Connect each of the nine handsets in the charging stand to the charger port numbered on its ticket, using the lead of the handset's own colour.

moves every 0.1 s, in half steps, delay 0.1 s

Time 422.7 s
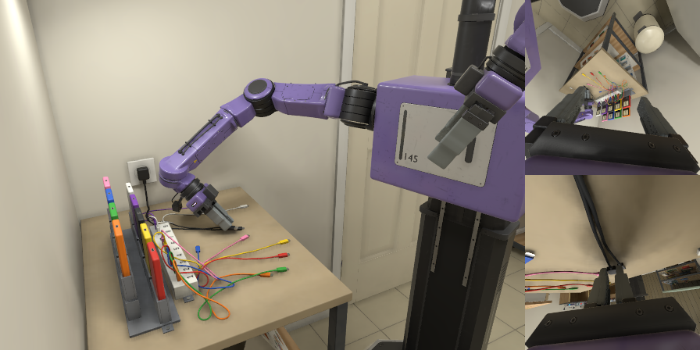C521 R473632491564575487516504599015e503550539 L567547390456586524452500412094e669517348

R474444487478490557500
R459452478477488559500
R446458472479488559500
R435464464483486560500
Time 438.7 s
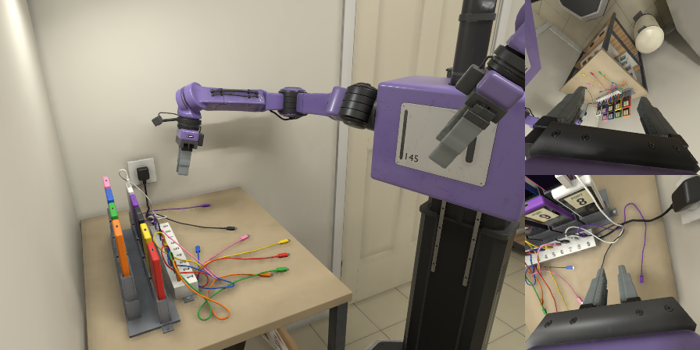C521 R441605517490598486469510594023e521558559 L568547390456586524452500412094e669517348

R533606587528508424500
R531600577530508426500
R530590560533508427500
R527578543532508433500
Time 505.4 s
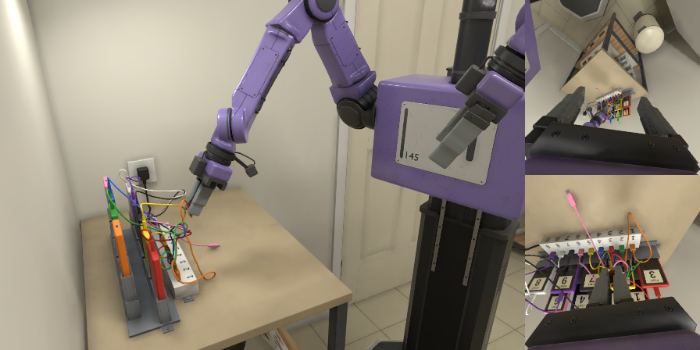C521 R455595442451585481546507411011e529489488 L568547390456586524452500412094e669517348

R415416406488502512500e465520502
R411420407488504512500e461526489
R413428409488504512500e461532479
R416442416487504514500e463536469
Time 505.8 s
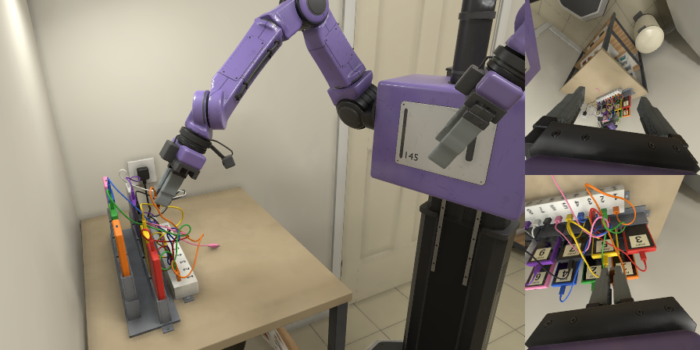C521 R441581426446581477543504410011e523493487 L568547390456586524452500412094e669517348

R425472430487502514500e467536459
R435500446488502512500
R454526463490502510500
R469540478
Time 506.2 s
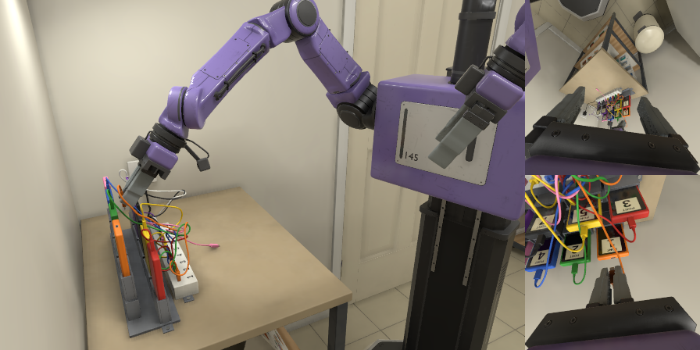C521 R429579416440576473542501409011e518499481 L567547390456586524452500412094e669517348

R483536491
hold
hold
R500502500
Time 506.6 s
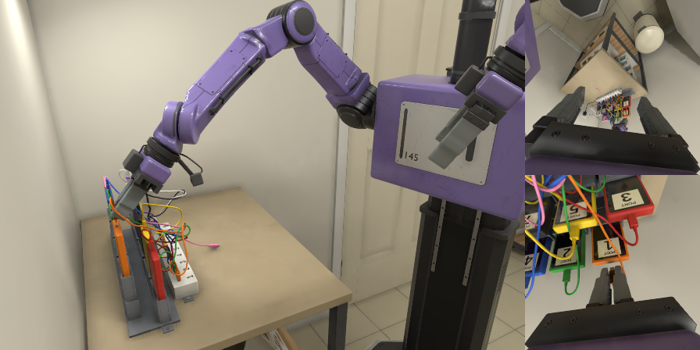C521 R427584415439574472541500409011e517501477 L568547390456586524452500412094e669517348

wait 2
R500502500
R502504500500500498500
R502508502
R502510502502498498500
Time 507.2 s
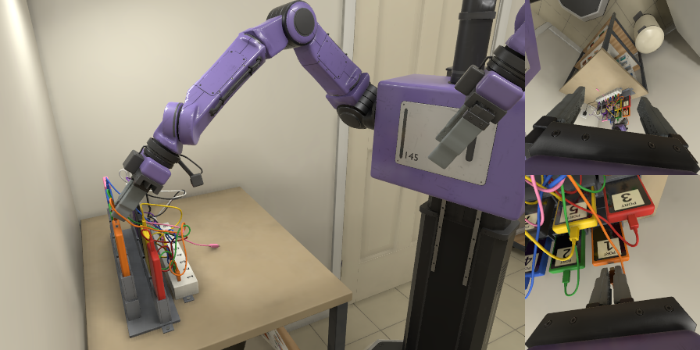C521 R427584415439574472542500409011e516501477 L568547390456586524452500412094e669517348

R500512502
R500512500
R500514500500500498500
R500514500
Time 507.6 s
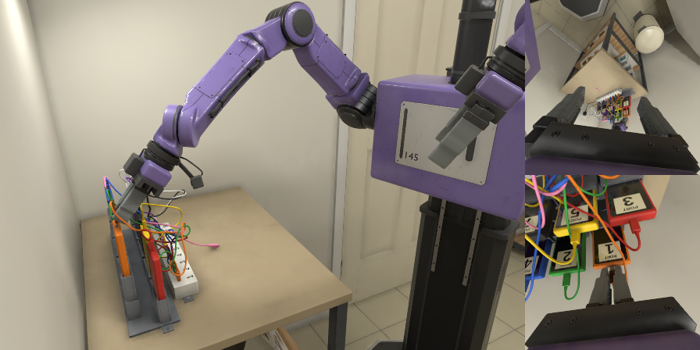C521 R427586415440575472542501409011e516502477 L568547390456586524452500412094e669517348

R500516500
R500518500
R500522500
R500524500
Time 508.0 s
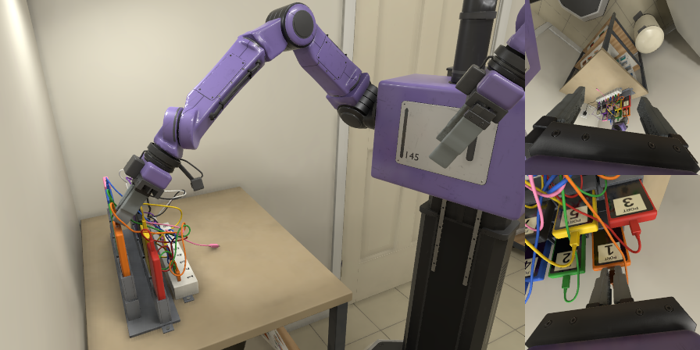C521 R428586415439575472542500409011e516502476 L568547390456586524452500412094e669517348

R500526500
R500528500
R498502500500500498500
hold
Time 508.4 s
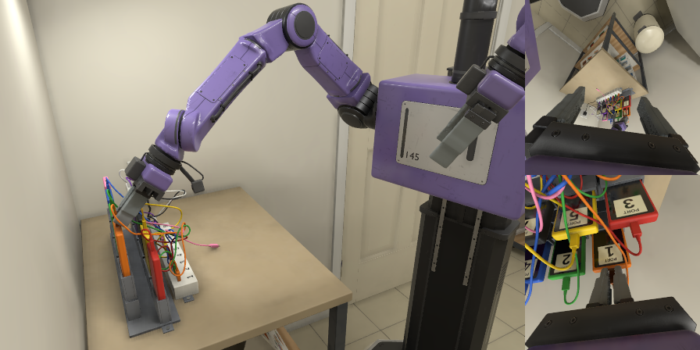C521 R427588415439574472542500409011e516503475 L568547390456586524452500412094e669517348

hold
hold
hold
hold
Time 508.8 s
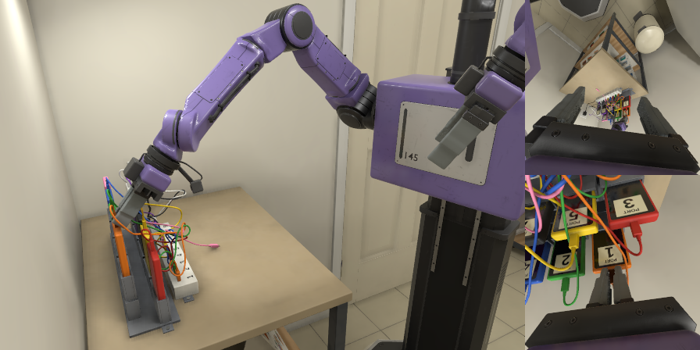C521 R427588415440575472542500409011e516503476 L567547390456586524452500412094e669517348

R502498500500500500500
R502500500
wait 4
R502500500500500500510
R502500500500500500508
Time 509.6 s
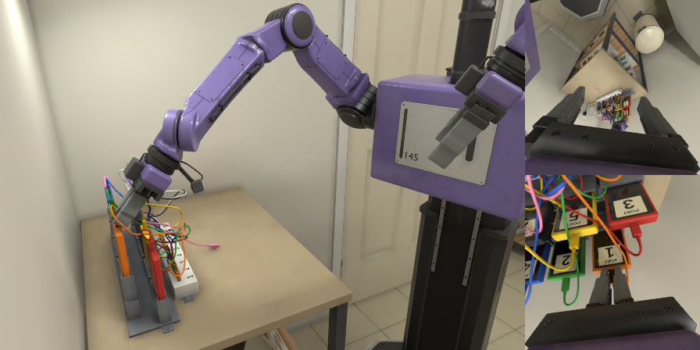C521 R427588415440575472542500409016e516502476 L567547390456586524452500412094e669517348

hold
hold
R509490506
R526470513
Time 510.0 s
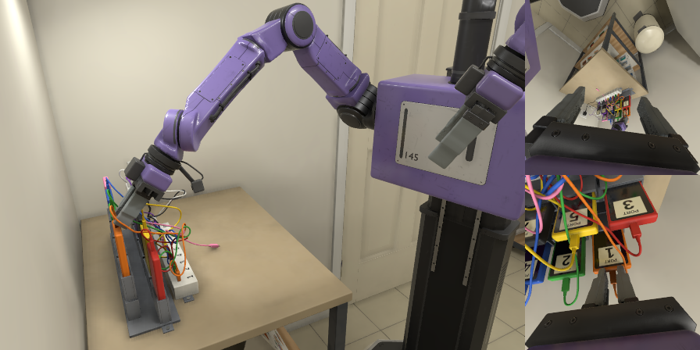C521 R428587415440575472542500409019e516502476 L567547390456586524452500412094e669517348

R548458525503500496500
R568462539508498491500
R585484556515496482500
R603512571523494472500
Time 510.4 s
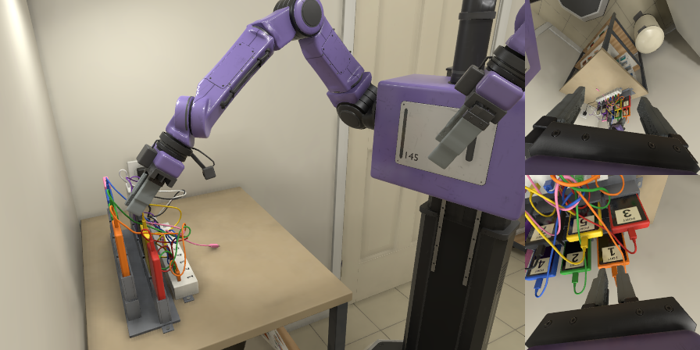C521 R437582421443578474543502410019e522495482 L568547390456586524452500412094e669517348

R617536584529492463500e507476585
R630548592532490457500e501484586
R631556597533488453500e496494581
R624560600533488451500e489504571
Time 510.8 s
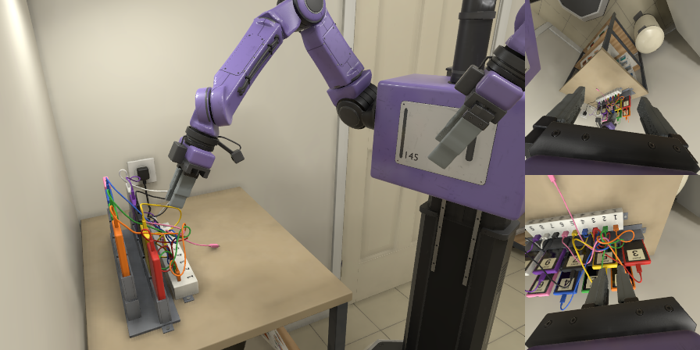C521 R456588435461591486548507413019e524491495 L567547390456586524452500412094e669517348

R602572602533488451504e473520560
R570584606531488451500
R537598610531486451500
R510608614530486448500
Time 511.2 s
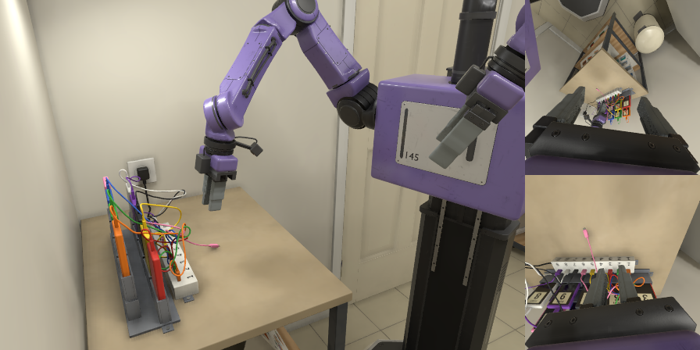C521 R470600452487599501556508418023e518495504 L568547390456586524452500412094e669517348

R494612611528486448500
R488612603526488448500
R488608587525488450500
R491602561523488449500e425612464
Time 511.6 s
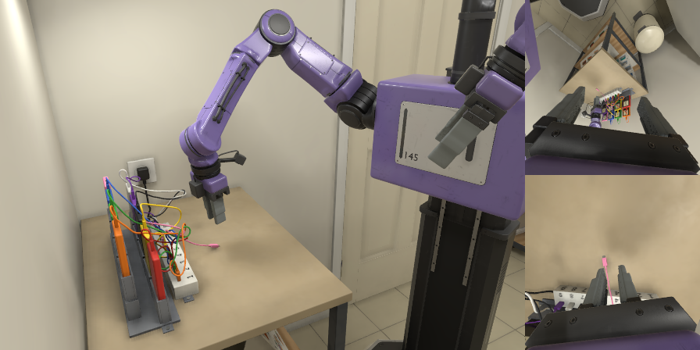C521 R468618469515597516564503423023e505510504 L567547390456586524452500412094e669517348

R494582535520490459500e442598461
R497552518513494474500e465566471
hold
hold
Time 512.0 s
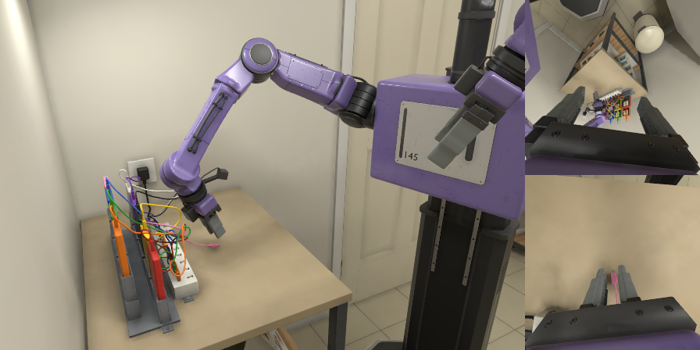C521 R467629473532591526567497426023e497522499 L567547390456586524452500412094e669517348

hold
hold
hold
R495522493503502507500
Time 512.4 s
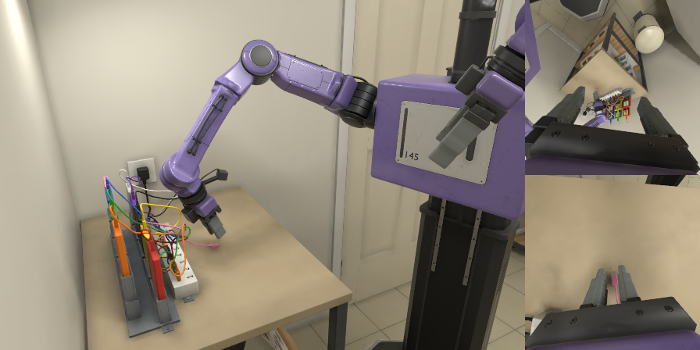C521 R467629473532591526567497426023e497522499 L568547390456586524452500412094e669517348

R494542489506502513500
R494546489
R493536493
hold
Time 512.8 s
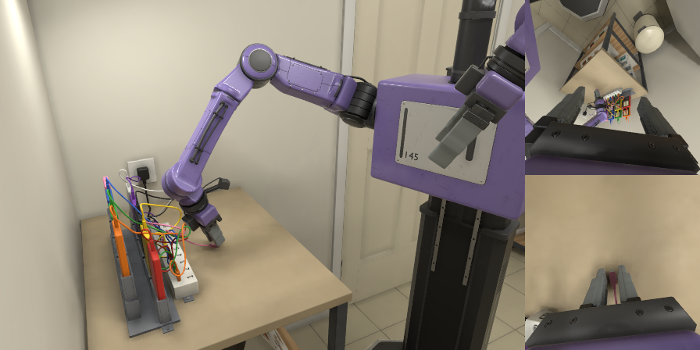C521 R466635472527592528567503425023e496525495 L568547390456586524452500412094e669517348

hold
R500502500
hold
R500500500500502500477
